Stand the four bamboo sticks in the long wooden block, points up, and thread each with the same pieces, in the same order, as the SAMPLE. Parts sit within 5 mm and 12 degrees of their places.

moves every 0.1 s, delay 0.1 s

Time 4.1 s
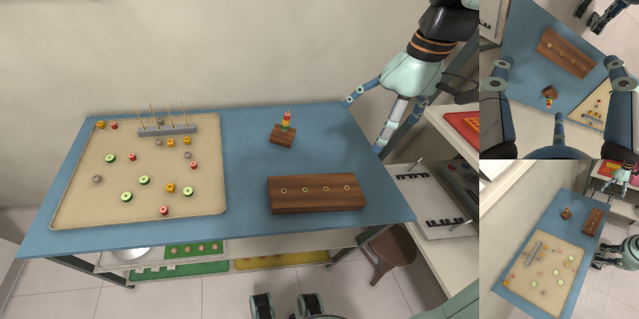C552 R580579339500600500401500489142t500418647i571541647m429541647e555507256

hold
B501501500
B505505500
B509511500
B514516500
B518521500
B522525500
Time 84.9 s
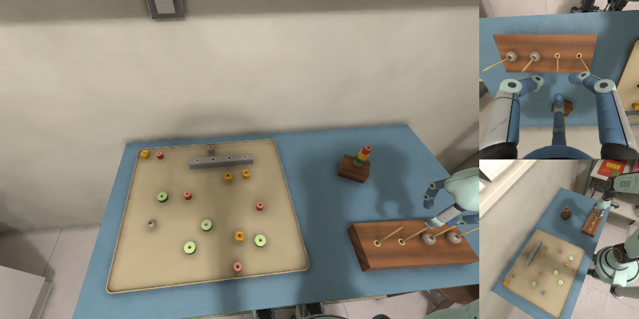C552 R609614300501600500411501546037t500474647i523513647m477513647e553506249

R446503504
R446504504
R445506505
R445508504
R447510504
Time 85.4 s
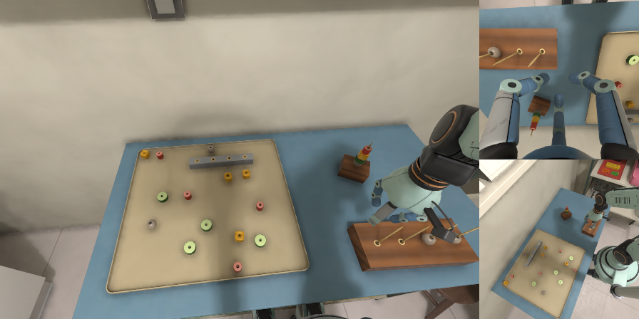C552 R583616303501600500411501546037t500474647i523513647m477513647e548505239

R447510505
R446510505
R446511504
R446511504
R446511505
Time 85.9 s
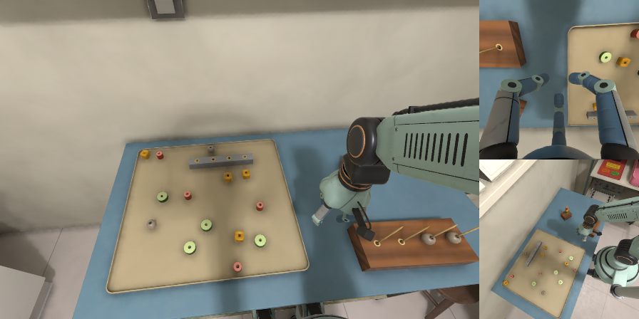C552 R551622305501600500411501546037t500474647i523513647m477513647e555505239

R446511505
R445511504
R445511504
R446511504
R446511505
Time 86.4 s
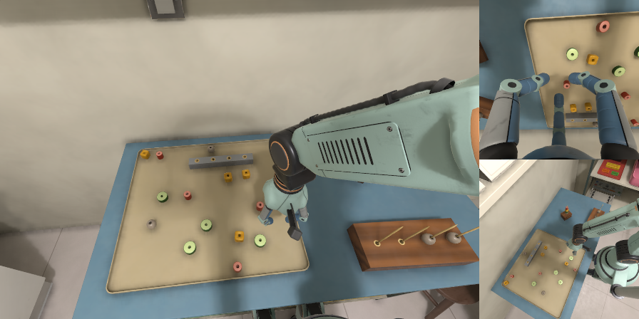C552 R522627307501600500411501546037t500474647i523513647m477513647e552506253

R445511505
R445511505
R447511504
R446512504
R445512505
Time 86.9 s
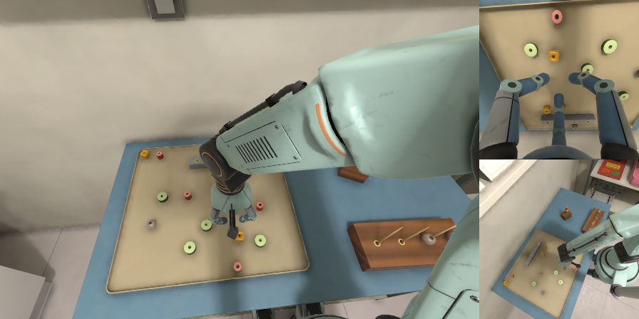C552 R493633310501600500411501546037t500474647i523513647m477513647e537512267

R445511505
R445511505
R446512504
R446512504
R446512505
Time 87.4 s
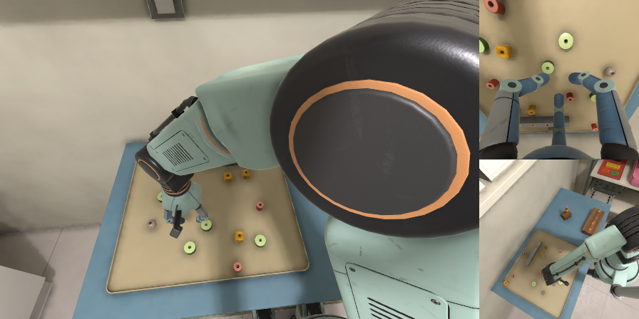C552 R464639312501600500411501546037t500474647i523513647m477513647e517523275

R446512505
R450511504
R456509503
R468507503
R480505502
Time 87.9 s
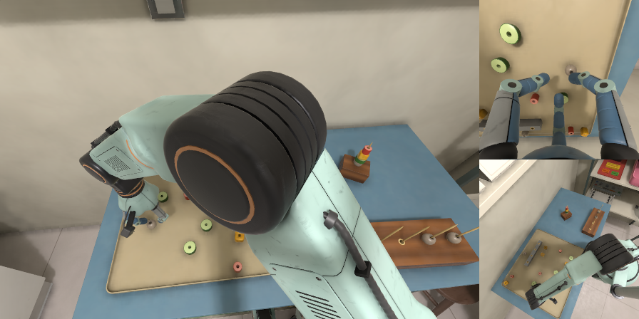C552 R438644314501600500411501546037t500474647i523513647m477513647e501536279

R491503501
hold
hold
hold
hold
hold
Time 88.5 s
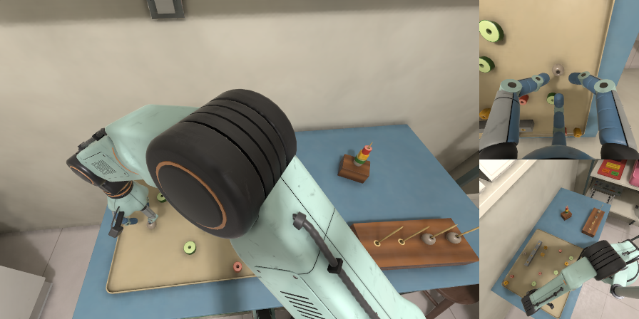C552 R434645315500600500411500546037t500474647i523513647m477513647e500537279

hold
R501506500
R501514500
R502523499
R502529499
R501526500
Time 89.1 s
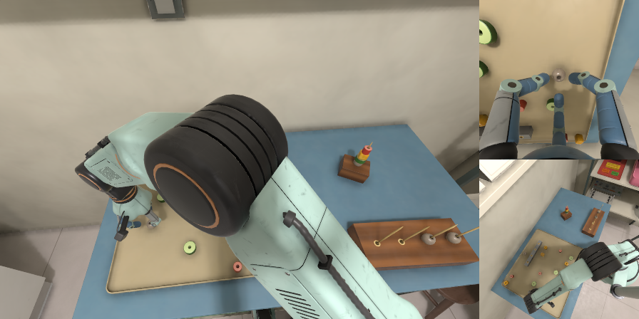C552 R435654314500600500411500546037t500474647i523513647m477513647e497541281

R500518500t500505500i495497500m505498500
R500511500
R500505500t500505500i495497500m505497500
R500502500i498499500
Rt500503499i495497498m505497498
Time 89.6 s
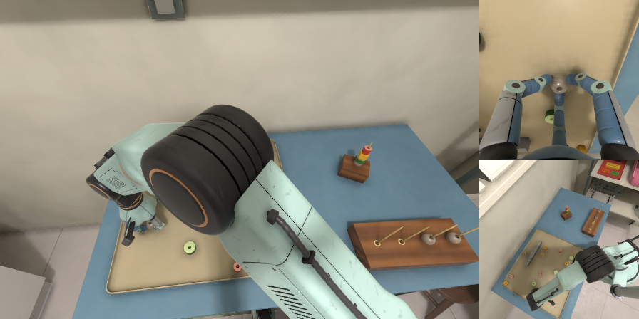C552 R435659315500600500411500546027t500479647i519510647m481511647e495544282

Rt500504498i493497497m506497497
Rt500505498i492496497m507496497
R500499500
R500494500m506497498
R501488500
R506483499t500503499i495498498m504498498
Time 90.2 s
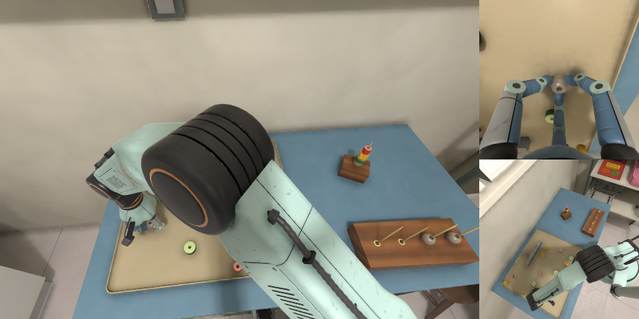C552 R435658315500600500411500546025t500480646i518510647m482510647e496542281

R512481499
R521482499
R529483498m505498498
R539485497
R548486497
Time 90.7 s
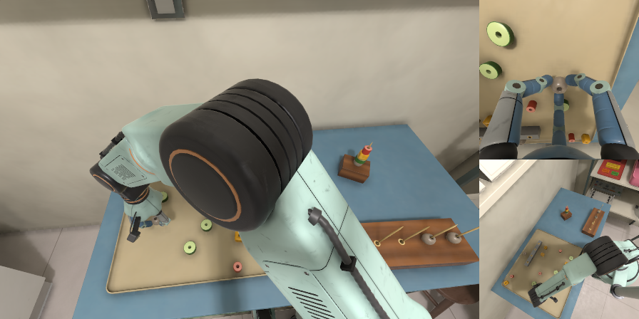C552 R443649314499600500411499546025t500480646i518510647m482510646e504534280

R552487497
R553487496i495497498
R552488496t500504499i494496497m506497498
R552488496
R551488497
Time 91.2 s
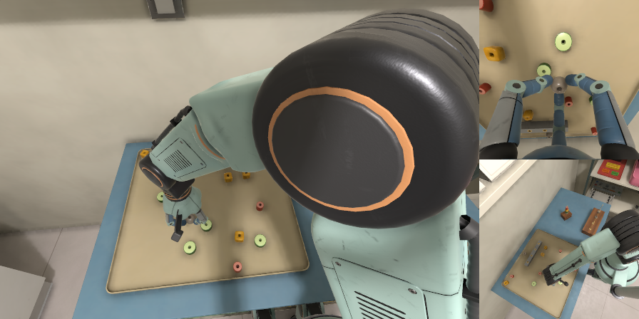C552 R471642312499600500411499546025t500480646i518510647m482510646e523520275

R552487497
R552487496
R551487496
R552488497
R552488497
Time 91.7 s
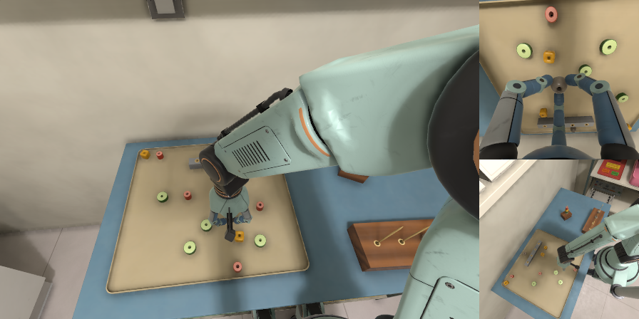C552 R499635309499600500411499546025t500480647i518509647m482510646e541511265

R552488497
R552487497
R551487497
R551488497
R552488497
